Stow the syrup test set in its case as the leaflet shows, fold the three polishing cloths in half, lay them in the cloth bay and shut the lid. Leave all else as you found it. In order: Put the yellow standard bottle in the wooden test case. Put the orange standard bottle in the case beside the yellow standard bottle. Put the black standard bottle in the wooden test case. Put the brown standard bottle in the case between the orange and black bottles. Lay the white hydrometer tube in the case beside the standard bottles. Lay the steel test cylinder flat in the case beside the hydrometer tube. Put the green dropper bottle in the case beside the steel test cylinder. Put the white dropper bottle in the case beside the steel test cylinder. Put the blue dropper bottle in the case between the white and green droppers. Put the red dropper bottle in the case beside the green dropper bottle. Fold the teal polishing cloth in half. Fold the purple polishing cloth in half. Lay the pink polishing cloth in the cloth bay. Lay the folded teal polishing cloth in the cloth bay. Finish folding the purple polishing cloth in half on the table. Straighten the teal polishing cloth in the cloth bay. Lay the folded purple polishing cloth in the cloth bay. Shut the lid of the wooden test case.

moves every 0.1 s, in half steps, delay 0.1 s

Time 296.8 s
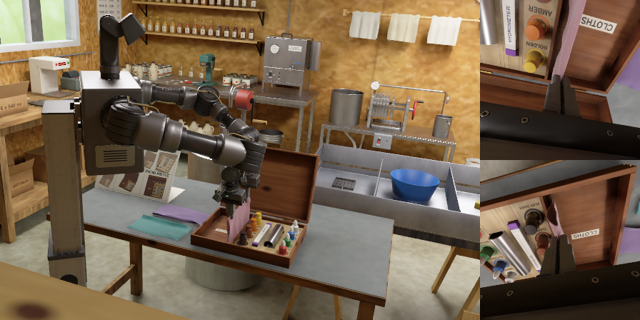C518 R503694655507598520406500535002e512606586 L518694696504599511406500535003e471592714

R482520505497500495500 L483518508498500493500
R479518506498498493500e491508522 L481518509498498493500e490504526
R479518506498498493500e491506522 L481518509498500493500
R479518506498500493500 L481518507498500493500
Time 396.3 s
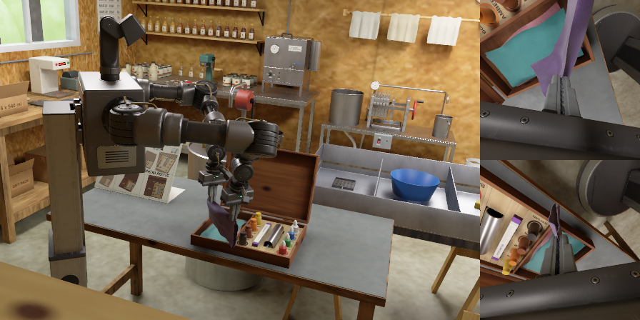C518 R504683631490598517413500450002e520586566 L483684669497600504413500450003e468586716

R498500506500508500500 L509498511500508500500
R495500509500512500500 L513498517500512500500
R494500513500518500500 L517498525500516500500
R493500516500522500500 L522496528500520500500
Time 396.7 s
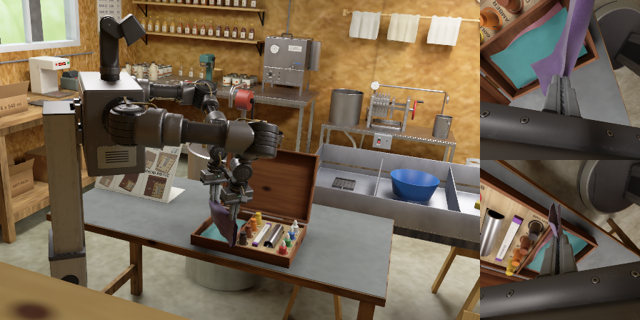C518 R504683632491598517410500456002e520587566 L485684671498600504410500456003e468585717

R494500519500524500500 L527494532500524500500
R493498523502526501500 L531494535501528498500
R492498525502528501500 L533496536501528498500
R492500525500528500500 L533496536502528501500
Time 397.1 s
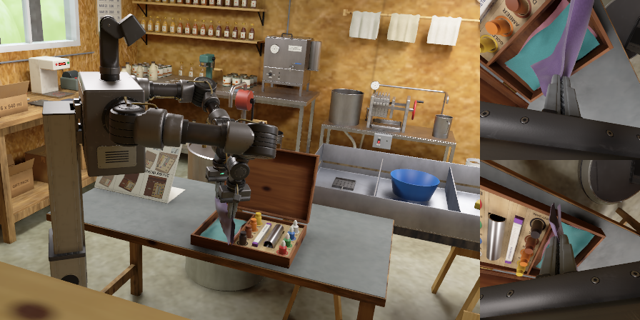C518 R503683635494598519405500469003e520589569 L490683676498600505405500469003e467583720

R491500527500528500500 L533496534500528500500
R491500529500528500500 L533496534500528500500
R491500529500528500500 L531496533500528500500
R491500529500528500500 L534496532501528498500
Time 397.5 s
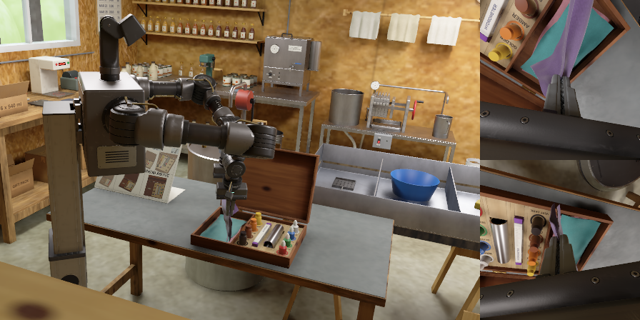C518 R501683641498598520400500491003e520590574 L497682684499600505400500491003e466581722

R491498529500528500500e495500536 L532496529501528498500
R490498530500528500500 L532496529500528500500
R491498533501528498500 L533494528500528500500e502484494
R491500533500528500500 L533494528500528500500
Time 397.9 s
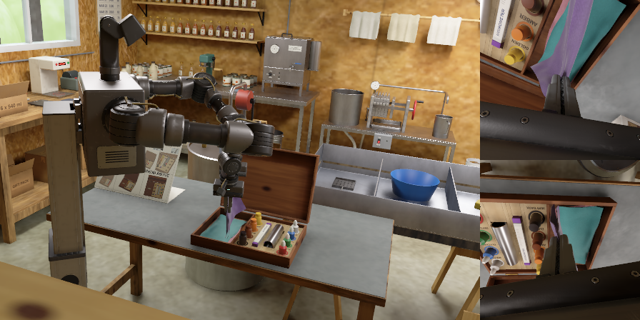C518 R499683647502598520401500510003e519591580 L504681690500600505401500510003e466579723

R491500533500526500500 L530496524501526498500
R493500529500524500500 L527498521501524498500
R493500523500520500500 L524496518500520500500
R494498519500516500500 L518496514500516500500
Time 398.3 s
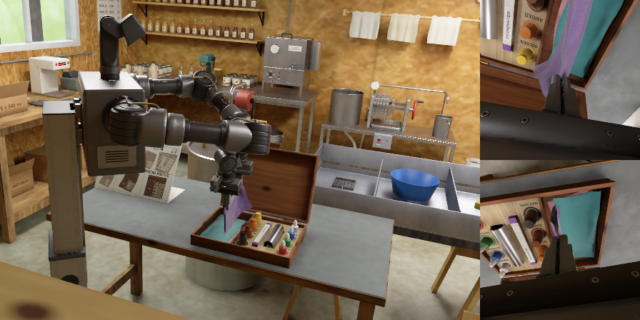C518 R498683654505598519404500528003e517592588 L510681695502600505404500528003e466577722

R496498513500510500500 L512498508500510500500
R499498508500506500500 L507498504503506499500
R499500504500504500500 L503500503
L501500503500502500500
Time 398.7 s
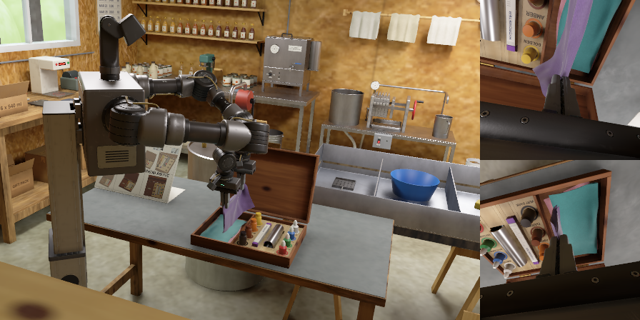C518 R497683656507598519406500534003e516593591 L512680697502600505406500534003e467577721

hold
hold
hold
hold
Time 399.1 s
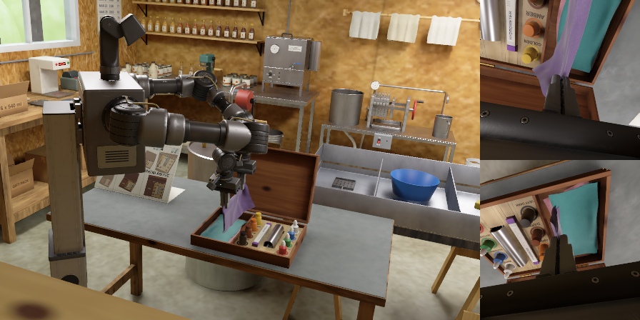C518 R497683656507598519406500535003e516593592 L512680697502600505406500535003e467577721

hold
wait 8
R503502499500498500500 L498502499500498500500
R504504499500496500500 L497504501500496500500
R509508497500492500500 L496510501502492501500
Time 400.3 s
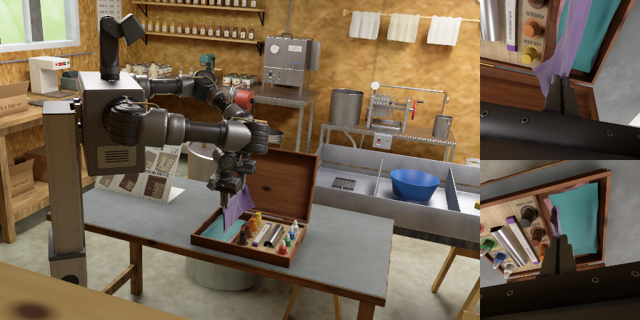C518 R497683656507598519406500534003e516593592 L512680697502600505406500534003e467577721

R511512497500488500500 L495516503502488501500
R515518494500484500500 L493520502500484500500
R516520495500482500500 L491522503500484500500
R516520495500484500500 L491524503501484498500
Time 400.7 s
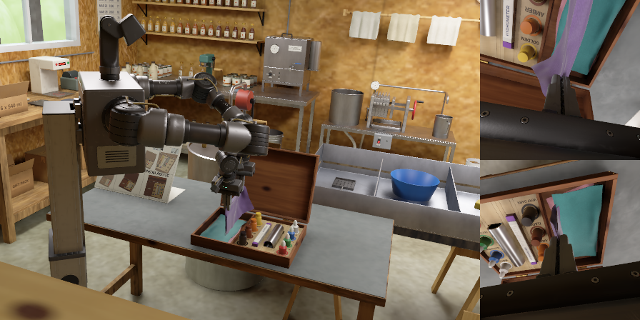C518 R499686656505598519404500527003e516594590 L511683697501600505404500527003e467579721

R514520496500486500500 L493526502503486499500
R514522496 L497526501
R511522497500496500500 L501526498502496501500
R509522497 L503526499
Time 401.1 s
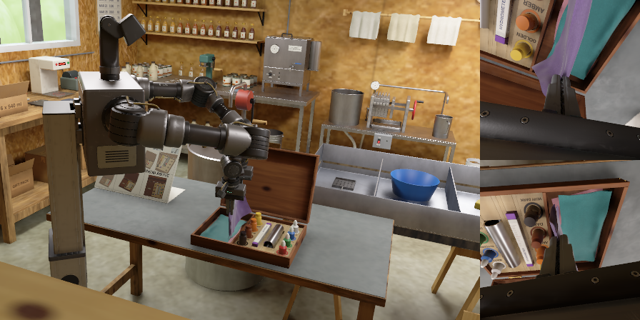C518 R502690655503598520402500518003e516596588 L510688698501600506402500518003e467584721

R505524497501500498500 L503528499501500498500
R500522500499504497500e498508508 L502524501499504496500
R493520502499506496500 L497524501499506496500
R488518505499506496500 L492522504499506496500
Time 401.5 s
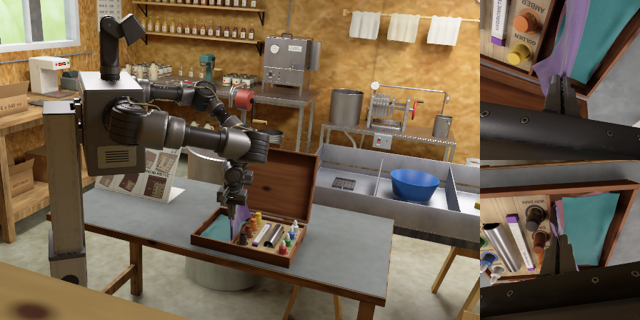C518 R504695655504598520402500518003e516599588 L510694697502600507402501518003e467588720

R484518505500506494500 L490520505500506494500
R484518505498506493500 L491520503498506493500
R480520504499506491500 L491520503498506493500
R481518506498506493500 L490520505498508493500
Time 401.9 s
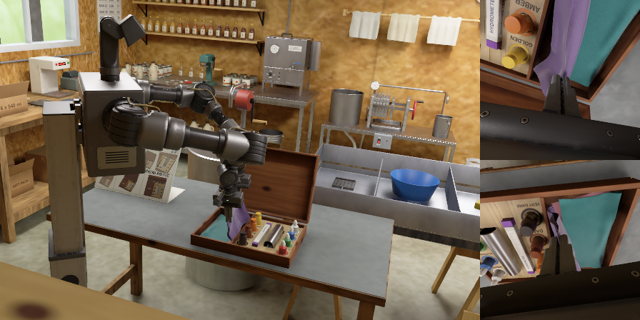C518 R501698656509598519403504522003e514602591 L509698698506600506403505522003e466591723

R481518506498508493500 L488520505498508493500e486520525
R481516506498508493500 L490518505498506493500
R479518506499506491500 L490518505499506491500
R479518506499506491500 L488518505499506491500
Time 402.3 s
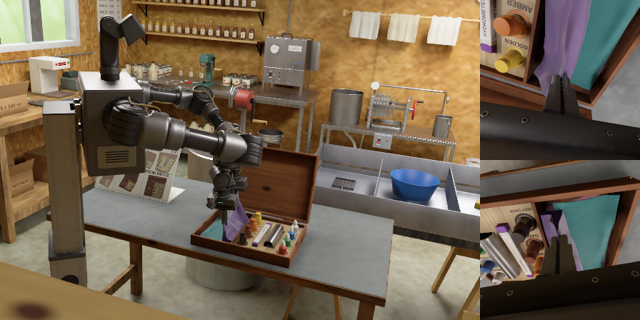C518 R497702657514597517404509527003e512605596 L507702699511599504404509527003e463594727

R482516505498506493500 L489516503498506493500e484520524
R489510503 L493508502
R496504501499502497500 L497504501499502497500
R500500500
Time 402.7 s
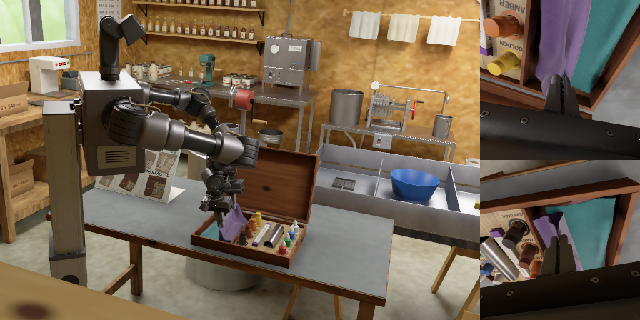C518 R494705658519597516406514530003e509609601 L505705700515599503406514530003e460597732

hold
hold
hold
hold
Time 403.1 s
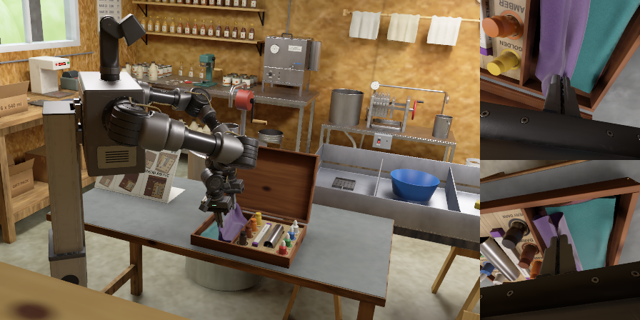C518 R494705658520597515406515531003e509609601 L505705700516599502406515530003e460597732

R493506502499502497500 L495506503501502498500
R484512505497504495500 L492512504500506494500
R479518506498506493500 L488518505498506493500
R479516508497508491500 L487516506497506491500
R479516506496508492500 L487518506496506492500
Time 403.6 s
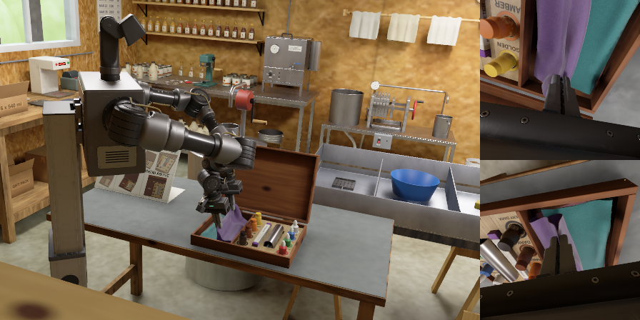C518 R492707659523596514407517532003e506611605 L504707700519598502407518533003e459598734

R480516508496506492500 L488516505499506491500
R482516505496504492500 L486516504498506493500
R479516506497504491500 L486514504499504491500e477520526
R479514506497504491500 L485516506497504491500e472526529
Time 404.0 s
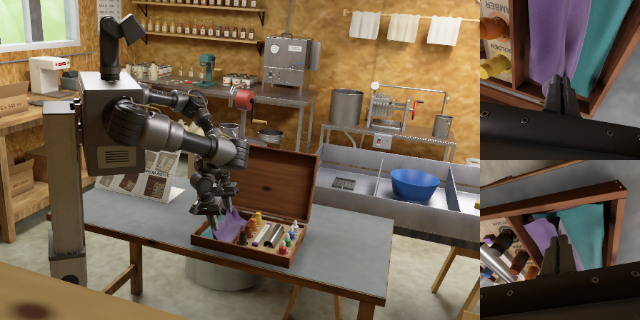C518 R488711660529595510410523536003e501615611 L501710701524597499410523536003e455601738

R479514508497504491500 L485516506497504491500e470528528
R480514508496504492500 L485514508497504491500
R480516508496504492500 L484516505496504492500
R481514506496504492500 L485514506496504492500
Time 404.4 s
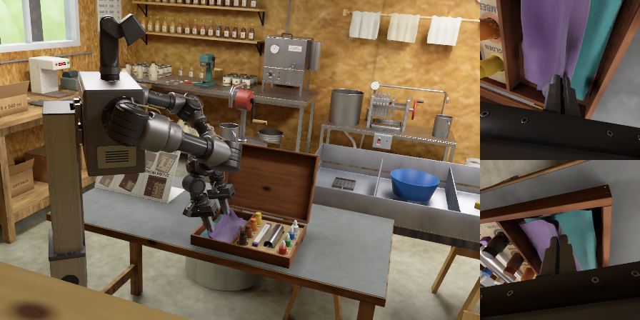C518 R484714662535594508412529538003e495618617 L498714702530595496412529538003e450606744

R479514506497504491500 L484514503496504492500
R481512506 L484512505497502491500
R484510505498502493500 L487510506498502493500
R489506503497502495500 L492508506497502495500
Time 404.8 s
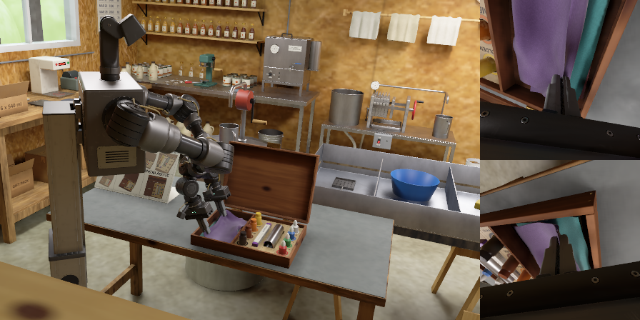C518 R480717663540592505415535539003e489622623 L495716703535593493415535539003e445609748

R491506501 L496506501
L496504499501500498500
L501500498501500498500
hold
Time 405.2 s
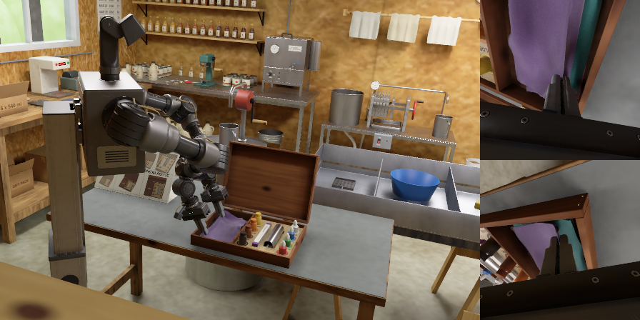C518 R478718664542591503416537540003e486623625 L494718704537592492416537540003e443610749

hold
hold
hold
R498498499501500498518 L497498501500500500518
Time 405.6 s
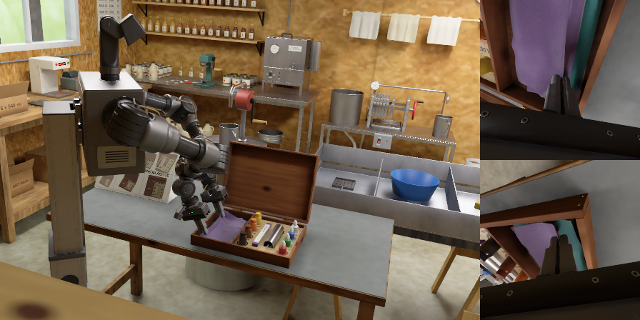C518 R478718664542591503416537539003e486623625 L494718704538592492416538540003e443610749

L493496502e489506509
R496496501500500500500 L491496503e484510511
R495496503 L491496503e484510511
R495496503 L492496504e489504509
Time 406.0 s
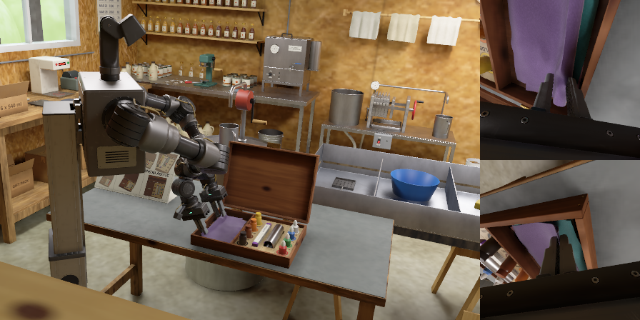C518 R478717664542591504416537540003e485623625 L493717705538592492416538540021e441611751

R497496501 L491496501e491502508
R497494501 L494494500
R496490501 L496492501
R493484502 L493484502
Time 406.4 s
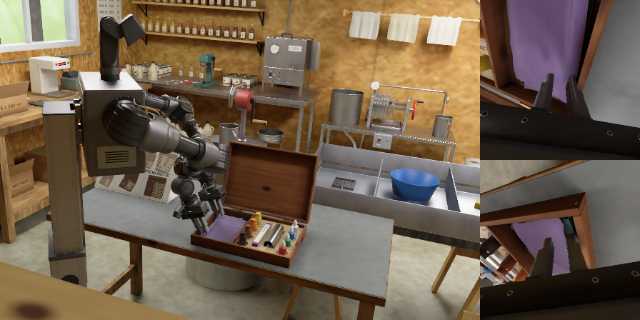C518 R477716664542591503416537540021e485623625 L491716705538592492416538540021e439611752

R491478503e498484512 L491478503
R491474495501498503500e509478505 L488476505
R493472483502498507504e525470493 L488478505501498503500
R505468464505494512500e552460471 L491480501503498503500
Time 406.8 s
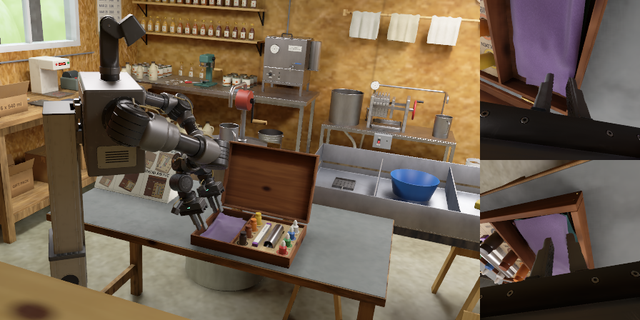C518 R475713664541591504416537539021e486620627 L490713706538592492416538540021e438609755

R512466445505492516506e570446451 L496482499504498506500
R519464428508490521500e584448422 L499486497506496506500
R519464422509490524500e591454395 L499488497506496506500
R520464420508488526500 L496490499506496508500
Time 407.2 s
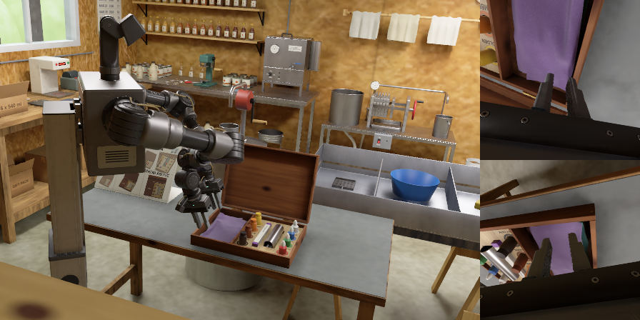C518 R477705653530595510410524536027e498611618 L488709706535594496414533539021e440606754

R520462420508488526503 L496488501506496508500
R518464426509488524500 L496488499504496506500
R518466432508490521500 L496490499504496506500
R512476449505492516500 L498492499
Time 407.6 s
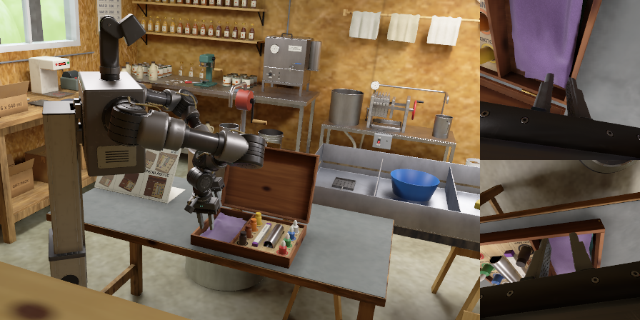C518 R481698639515597517405509530030e513604592 L488707706531595499412529538021e443603752

R507484466503496511500 L498496499503498503500
R502492486
L499500502
R500500500500500500500
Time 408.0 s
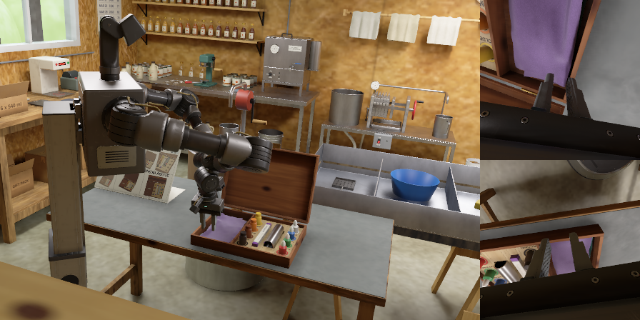C518 R483695632506598520404500527030e517602577 L487706706529596502411526537021e445603750

hold
hold
hold
L506504502503496503504
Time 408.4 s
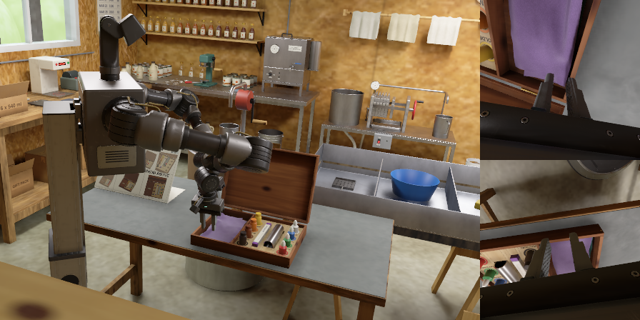C518 R483695632505598520404500527030e517602576 L487706706528596502411526537021e445602750

L515506505506492508510
L529510507511488512500
L537514508514486515515
L541516509517484518500
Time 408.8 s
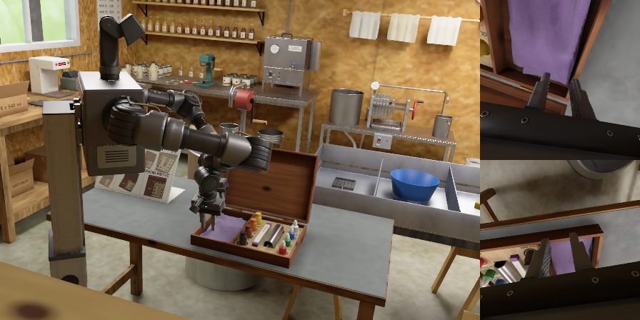C518 R482695632506598520404500527030e517602576 L491707707523597508407519533036e449603746

L541516509517482518504
L539516510515482518500
L533518509514484515500
L527520507510490509500
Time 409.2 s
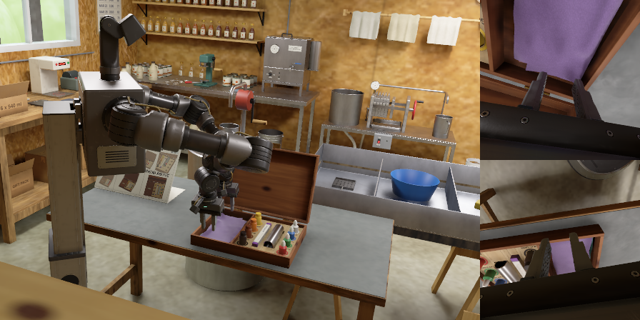C518 R483695631505598520404500527030e517602576 L498710709510598519403506524040e458605731

L520524502505496504500
L514528502
L511530499
L510528501500500500500
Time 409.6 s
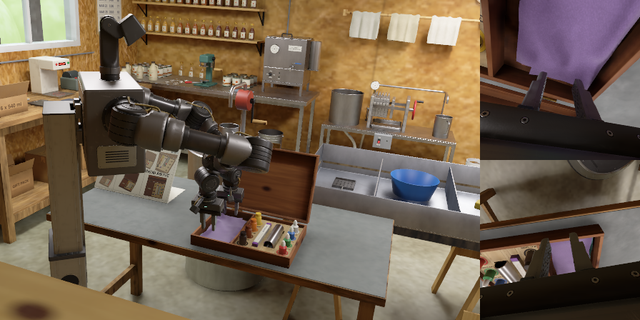C518 R483695632505598520404500527030e517602576 L503716709505597524402500520040e462609722

L506526500
L504518499
R500500500 L500516500
L499512502
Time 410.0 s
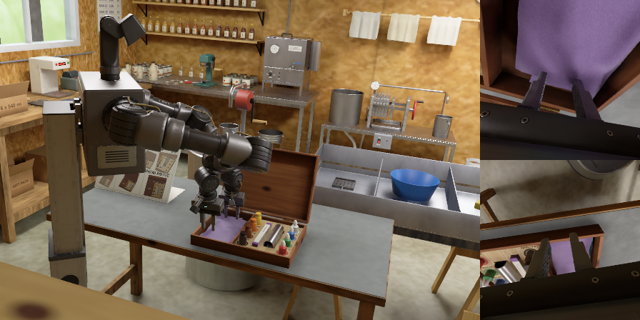C518 R483695632505598520404500527030e517602576 L504721709505597524402500519040e462613718

L499510502
hold
hold
hold
L503504499
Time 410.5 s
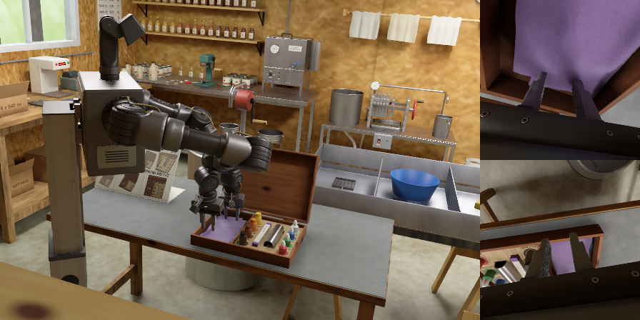C518 R483695632506598520404500527030e517602576 L504722710505597524402500520040e462615717

L504502495
L506502494
L509502492
L509502490
